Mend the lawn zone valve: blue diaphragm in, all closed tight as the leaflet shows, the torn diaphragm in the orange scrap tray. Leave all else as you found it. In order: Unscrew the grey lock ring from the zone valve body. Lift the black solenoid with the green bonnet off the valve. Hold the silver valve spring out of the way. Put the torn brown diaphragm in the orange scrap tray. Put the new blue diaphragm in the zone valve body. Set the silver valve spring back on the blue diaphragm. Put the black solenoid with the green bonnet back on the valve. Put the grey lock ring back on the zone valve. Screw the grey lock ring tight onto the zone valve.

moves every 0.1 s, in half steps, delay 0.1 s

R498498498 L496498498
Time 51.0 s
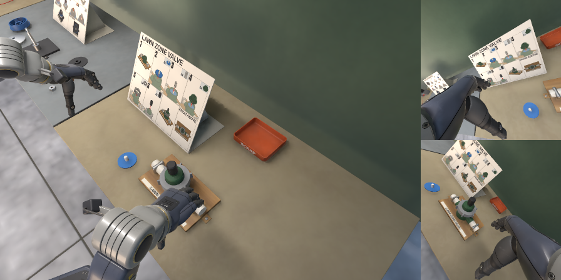C552 R475646310500600500541500591096t515488623i521606624m504606625r487607622l472604602e445650236 L406630397500600500459500409096t515512623i521394624m504394625r487393622l472396602e322609381

Rt500499499i500502499
Rt500492497i500509496m500505498r500503499
R496498500t499485492i500515491m500514492r500509495l499505497
Rt501480487i500522485m500516489r500515490l499511492
Rt501483487m500515488r500517488l498518484
Rt499490491i500510491l499514487
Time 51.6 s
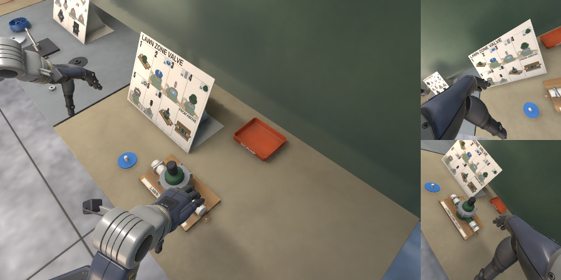C552 R475646310500600500541500591096t515478619i521615620m504615621r487612619l471607601e445650236 L405630397500600500459499409096t515512623i521394624m504394625r487393622l472396602e322609381

Rt499495495i500505495m500508493r500508494
Rt500498497r500506495l499504495
Rl499503496
hold
Li501500500r500511501l500502501
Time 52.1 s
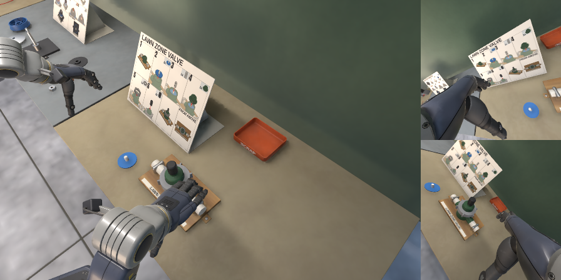C552 R475646310500600500541500591096t515464607i521630607m504630608r487630605l470623586e445650236 L405630397500600500459499409096t515512623i521394624m504394625r487393622l472396602e322609381

Li502500500m501500500r500542494l502524507
Lm502500500r502564467l506554496
Li502500500r503552448l507562468
Lr502523454l504539454
Lr501503475l502512463
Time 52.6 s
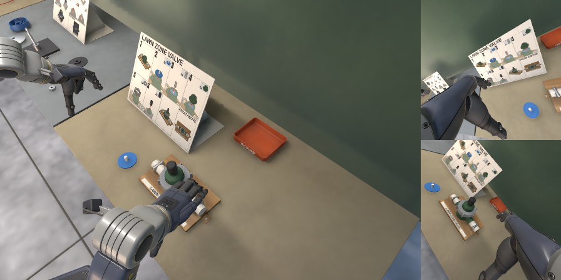C552 R475646310500600500541500591096t515464606i521630607m504630608r487631605l470624585e445650236 L405630397500600500459499409096t515512623i523394624m506394625r489457592l477449598e322609381

Ll500499483
hold
R498492498 L498494500r500500499
R498480498e500482502 L498480498r500500499l501500499e502482500
R496464498e500464500 L496462498e502464500
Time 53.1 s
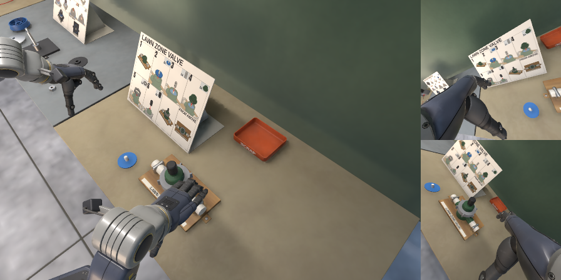C552 R476646310500600500541500591096t515464606i521630607m504630608r487631605l470624585e445649236 L406630397500600500459499409096t515512623i524395624m506394625r490460567l478461560e322609381

R496450498e502454502 L496450498e502456498
R496446498e506452504 L496448498e504454498
R498452500e504456502 L498452498e502456498
R498460498e500460500 L498460498e502462500
R498470498e494468500 L498472498e500466502
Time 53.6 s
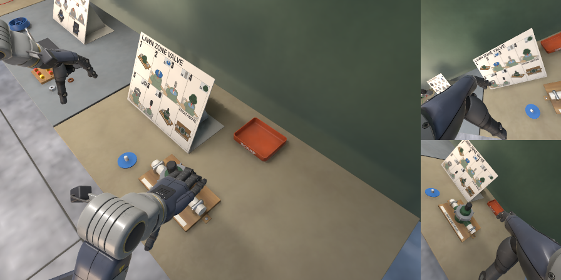C552 R475634310500600500541500591096t515464606i521630607m504630608r487631605l470624585e446638237 L405618397500600500459500409096t515512623i524395624m506394625r490460566l479461560e322597381

Re494484500 L496486498
hold
R496498500
hold
hold
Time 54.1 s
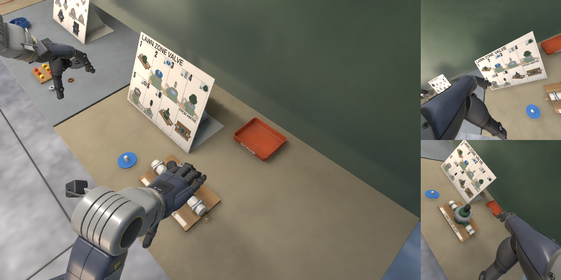C552 R476630310500600500541500591096t515464606i521630607m504630608r487631605l470624585e445633236 L405614397500600500459500409096t515512623i524395624m506394625r490460566l479461560e322593381

hold
B501496500
B503490500
B505483500
B507477500
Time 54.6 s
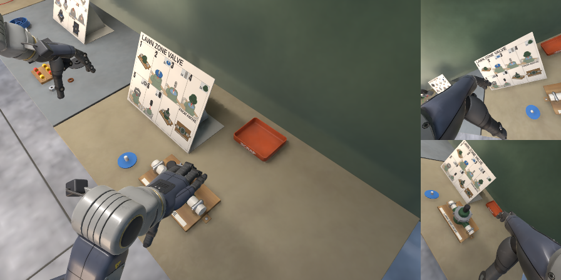C552 R476630310500600500541500591096t515464606i521630607m504630608r487631605l470624585e447633236 L406614397500600500459500409096t515512623i524395624m506394625r490460566l479461560e324593381

B508470500
B510463500
B512458500
B513454500
B514449500
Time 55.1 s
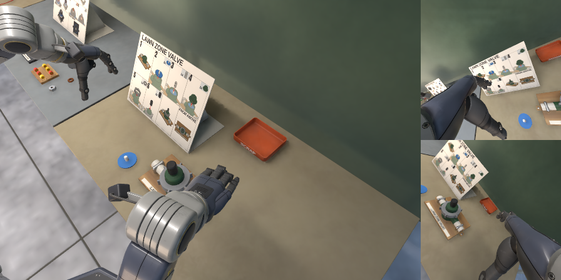C552 R493630308500600500541500591096t515464606i521630607m504630608r487631605l470624585e465633234 L423614394500600500459500409096t515512623i524395624m506394625r490460566l479461560e342593378

B515445500
B516443500
B517441500
B517439500
B517439500
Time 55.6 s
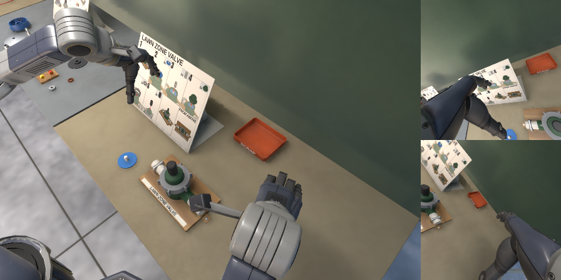C552 R527630303500600500541500591096t515464606i521630607m504630608r487631605l470624585e496633229 L457614389500600500459499409096t515512623i524395624m506394625r490460566l479461560e373593374

B517440500
B517441500
B516442500
B515445500
B514449500
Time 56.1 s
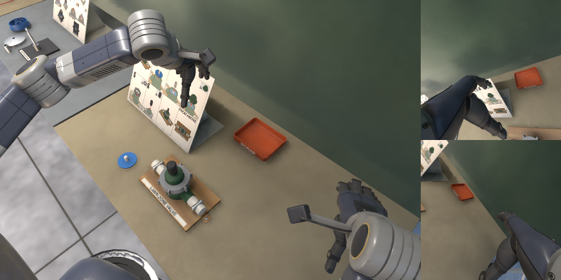C552 R557630298500600500541500591096t515464606i521630607m504630608r487631605l470624585e530633224 L487614385500600500459500409096t515512623i524395624m506394625r490460566l479461560e407593369

B513453500
B512458500
B510464500
B508470500
B507476500
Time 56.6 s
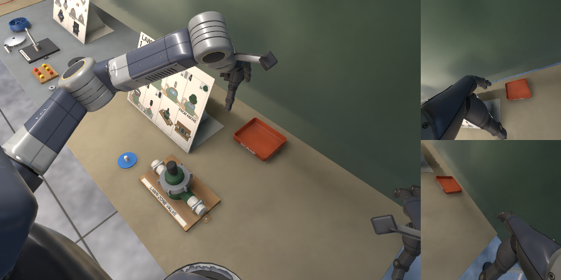C552 R584630294500600500541500591096t515464606i521630607m504630608r487631605l470624585e555633220 L514614381500600500459499409096t515512623i524395624m506394625r490460566l479461560e432593365

L494498498 B505482500
B503489500
hold
hold
hold
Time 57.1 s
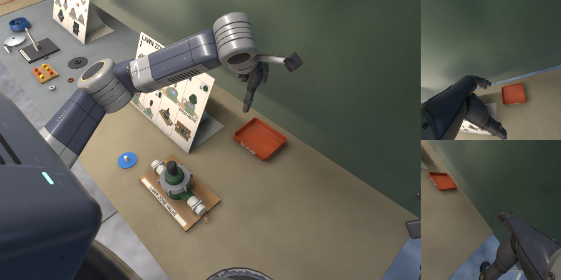C552 R595630293499600500541500591096t515464606i521630607m504630608r487631605l470624585e564633219 L525614379499600500459499409096t515512623i524395624m506394625r490460566l479461560e441593364

hold
hold
R498500500t500501501i500499501m500499501r500498501l500499501 Lt500499500i500501500m500501500
R480502509500496500500t500508507i500490508m500491508r500490508l502491509 Lt500491501i500512501m500509500
R457504518500494500500t500512510i500488510m500488510r500487510l502489511 Lt500488501i500515501m500512500
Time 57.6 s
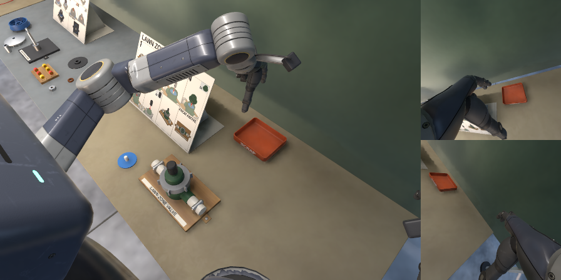C552 R594630293500600500541500591096t515464606i521630607m504630608r487631605l470623585e564633219 L525614379500600500459499409096t515512623i524395624m506394625r490460566l479461560e441593364

R432506532500490500500t500511509i500488510m500488510r500488509l501489510 L492498500t500486501i500513500m500512500
R416510543500488500500t500508505i500488508m500488508r500489508l500495504 Lt500488500i500512500m500512500
R408514547500486500500t500505503i500493504m500495503r500495503l500498502e507510522 Lt500488500i500512500m500512500
R404514547500484500500t500504502i500495503m500495503r500495503e509506526 Lt500487500i500511500m500512500
R403514549500484500500t500504502i500498501r500498501e514504535 Lt500494500i500505500m500510500
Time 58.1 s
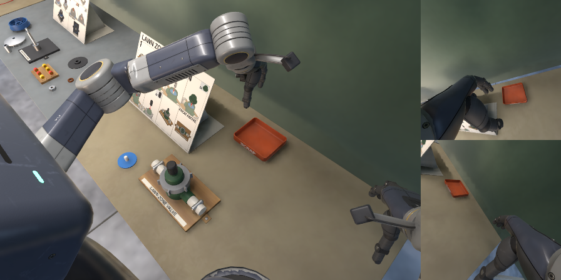C552 R576633302500600500532500595096t515477617i521613620m504613621r487614618l472609599e564636223 L524614379500600500459499409064t515493624i524416625m506412625r490460566l479461560e441593364

R403514549500484500500t500503502i500498501m500498501e518500543 Lt500496500i500503500m500505500
R403512549502484500500t500506501i500493502m500495501 Lt500497500m500503500
R403512549502486500500t500499500i500500501m500499500 Lt500493499i500505499m500503499r500500499l500500499
R403514549500486502500t500500501i500501500m500501500 Lt500498500i500501500m500501500r499500500l500500499
R405514549500484502500t500499500i500503499 Lt500494499i500503500m500504499r500500499
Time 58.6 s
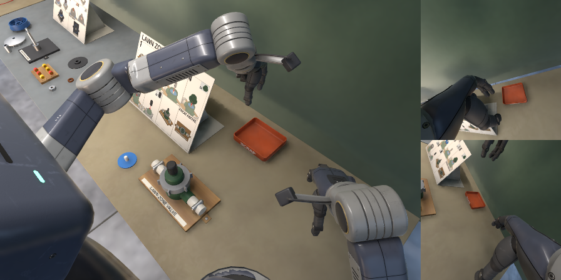C552 R553637314500600500518500598096t515484620i521608622m504609623r487612619l472609599e569636236 L524614379500600500459499409048t515485624i524423625m506422625r490460566l479461560e441593364

R405514549502484500500e518484581 Lt500502500i500498500m501499500r500500501l500500501
R403514549502484500500e513480589 Li500498500
R403512549500484500500e505482600
R403512549500486500500e496486606
R403514549502486500500e486486605
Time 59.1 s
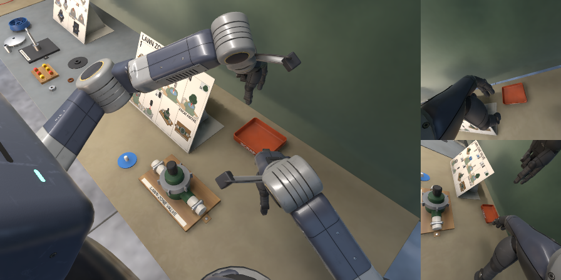C552 R524641330500600500502500600096t515483620i521611622m504611623r487612619l472609599e573632261 L524614379500600500459500409045t515483624i524423625m507423625r490460566l479461560e441593364

R402514547502484500500e477488601
R402514547500484502500e467490598
R403514549500486502500e459490594
R405514549502486500500e453490587
R405514549502484500500e448492579
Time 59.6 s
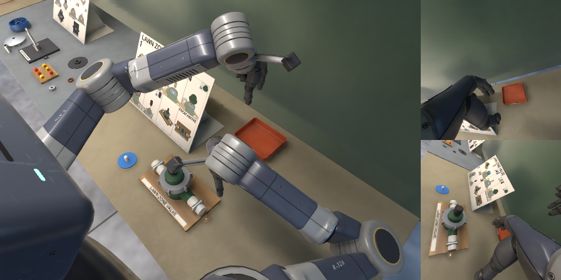C552 R500645342500600499490501599096t515483620i521611622m504611623r487612619l472609599e566628289 L524614379500600500459499409046t515483624i524423625m507422625r490460567l479461560e441593364

R404518547502484500500e442494573
R406524547502484500500e441498563
R416540543502486502500e444510545
R430560536500490502500e455522526
R459582520500494502500e476538499
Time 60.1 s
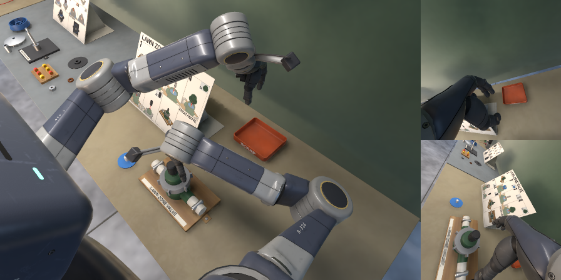C552 R472652356500600500474500597096t515483620i521611622m504611623r487612619l472609599e550627308 L524614379500600500459499409046t515483624i524423625m507422625r490460567l479461560e441593364

R484592507e493548478
R498580498e502544472
R502562498502500500500
R502546498
R500534498
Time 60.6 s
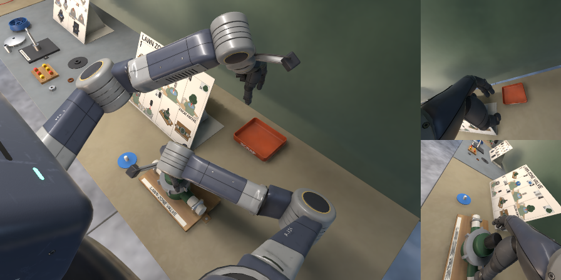C552 R467673359500600500471500596096t515483620i521611622m504611623r487612619l472609599e546637305 L524614379500600500459499409046t515483624i524423625m507422625r490460567l479461560e441593364

R500518498
hold
hold
R498498498
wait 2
R498498498 L498498496
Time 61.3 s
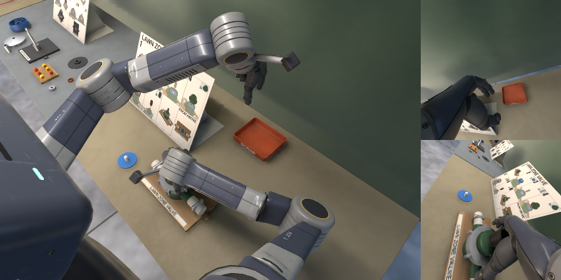C552 R467678359500600500471500596096t515483620i521611622m504611623r487612619l472609599e546639303 L524614379500600500459499409046t515483624i524423625m507422625r490460567l479461560e441593364

hold
L498498496
hold
R498498498
L498498498
R500500498t500502501i500498501r500496502l500497502
R502504500t500507502i500494502m500497500
R502506502t500502502i500497502m500497502r500497502
R502508500t500505502i500496502m500498501
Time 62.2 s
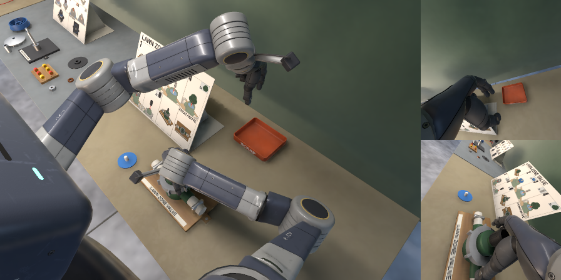C552 R467679360500600500471500596096t515487621i521607623m504610623r487609620l472607601e546639303 L524614379500600500459499409046t515483624i524423625m507422625r490460567l479461560e441593364

R500508498t500517503i500491502m500495501
R498508498t500499500i500501500m500499501
R498508498i500504499
R500508498
R500508500
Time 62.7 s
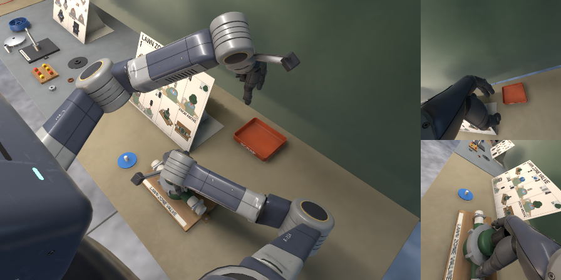C552 R467681360500600500471500596096t515487623i521607624m504608625r487608621l472606601e546641303 L524614379500600500459499409046t515483624i524423625m507422625r490460567l479461560e441593364

R500510500
R498510498
R498510496
R500512496
R500516496
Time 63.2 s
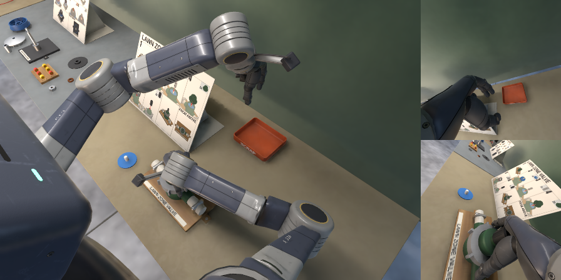C552 R467682360500600501471499596096t515486622i521608623m504608625r487608621l472606601e546642302 L524614379500600500459500409046t515483624i524423625m507422625r490460567l479461560e441593364

R500518496
R500498498
R500498496498500498500
hold
hold
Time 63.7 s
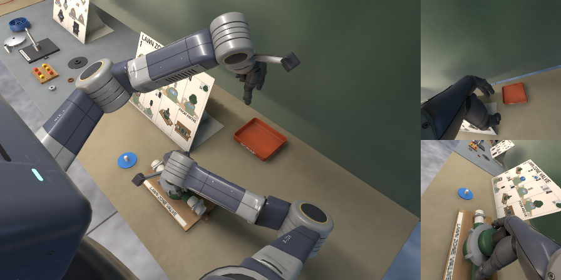C552 R467682360500600500471500596096t515486622i521608623m504608625r487608621l472606601e546642302 L524614379500600499459499409046t515483624i524423625m507422625r490460567l479461560e441593364

hold
hold
R500498496t500509502i500491502m500492501r500492501l500495503
R500494496t500513502i500487502m500487501r500487501l500491505
Ri500490501r500488500
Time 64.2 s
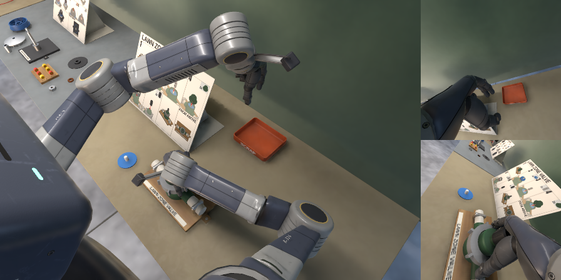C552 R467682360500600500471500596096t515490624i521603625m504604625r488604622l472604602e546642302 L524614379500600500459499409046t515483624i524423625m507422625r490460567l479461560e441593364

Ri500499501m500496500r500501500
Rt500513502i500493502m500499500r500498500l501497502
Rt501527502i499486502m500496500r501496501
R498498496t501537500i499478502m500491500
R498498498500498500500m500490500r501493501
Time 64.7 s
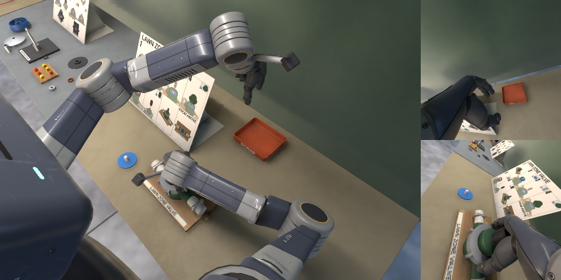C552 R467682360500600500471500596089t515496624i521601625m504600625r487602621l472596607e546641302 L524614379500600500459499409046t515483624i524423625m507422625r490460567l479461560e441593364

R498498498500486500500i499478502m500489500l499501500
R498498498502472500500t502535499
R498498496502456500500
R498500496500440500500e532466496
R498500494500428500500
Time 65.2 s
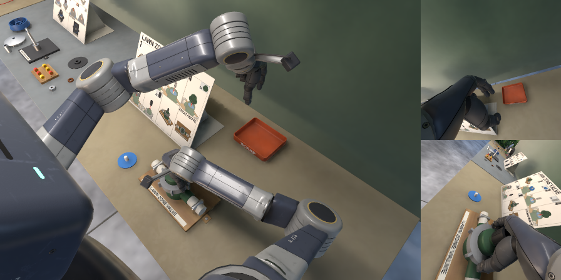C552 R467682360500600500448500585087t515497625i520601625m503599625r487601621l472595607e549639301 L524614379500600499459499409046t515483624i524423625m507422625r490460567l479461560e441593364

R498500494500424500500
R498498494500448502500
hold
R498500494500496502500t500535499m502489500
hold
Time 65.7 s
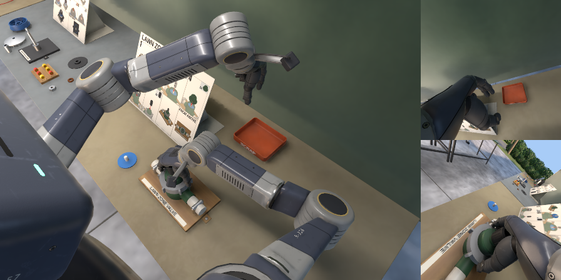C552 R467681360500600500417500556087t515498625i520601625m503599625r487601621l472595607e553632302 L524614379500600499459499409046t515483624i524423625m507422625r490460567l479461560e441593364

hold
R498498494t500528500i500482502m501491500r501494501
Rt500511501i500493501m500497500r500498500
Rt500499500i500501500m500501500r500501500
R498496494502498502500t500498500i500502500m500502500r500502500l500502499
R498494496509498510500t501497500i500500501m500503500r500503500l500503499
R498492500513500519500i500503500m500504500l500504498
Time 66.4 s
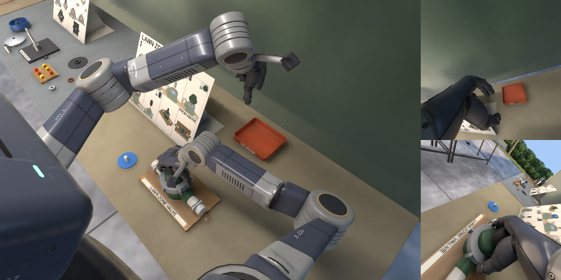C552 R467681360500600500416500555092t515495624i521603624m503601625r486603621l472595607e553632302 L524614379500600499459499409046t515483624i524423625m507422625r490460567l479461560e441593364

R500494504515500525500t501492498i500506498m500506499r501506499l500507496
R502496508515500525500t501492497i500505498m501505499r501504500l500508496e512534455
R505496514515500523500t500493498i500502499e508532458
R507496520515502521500t500497499e502532464
R508496534511504513500t499501500e495518488
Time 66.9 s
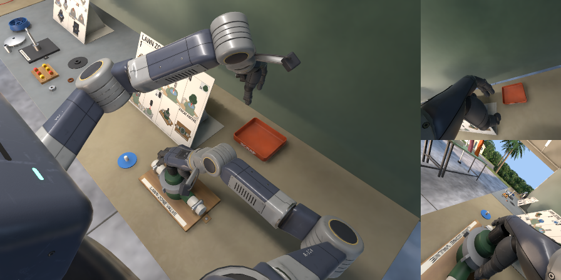C552 R467680363479597513419475553096t516485622i521608623m504608624r487609621l472603603e557641291 L524614379500600500459499409046t515483624i524423625m507422625r490460567l479461560e441592364

R505498548504508506500e487500519
R491500559500510500500t499503501
R475498563500510500500
R457498556500510500500t499504501
R444498541502510500500t499506502
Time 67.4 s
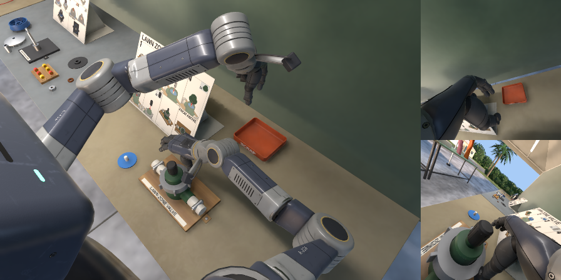C552 R466679376474595519425468557096t515483621i521607623m504608624r487609621l472604602e552641296 L524614379500600500459499409046t515483624i524423625m507422625r490460567l479461560e441593364

R435496520502510500500
R432496502502510500500t502505502
R433498482500510500500
R440498463500510500500t504502501e474518503
R455498446500510500500t505500500e483530487
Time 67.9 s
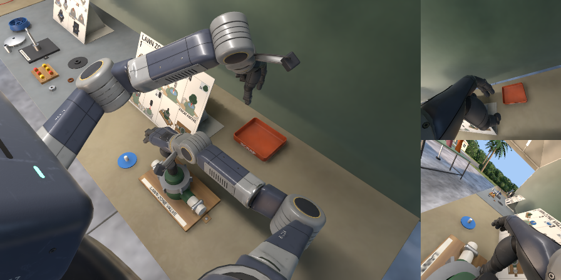C552 R452679382476595522429468563096t512488623i521607623m504608624r487609621l472604602e542642305 L524614379500600500459499409046t515483624i524423625m507422625r490460567l479461560e441593364

R472500433500510500500t505498500e490542470
R494500428500512500500t505496499e502546454
R514498431500512500500t504493498
R535498440500510500500t501491497
R551498451500508500500t499491497
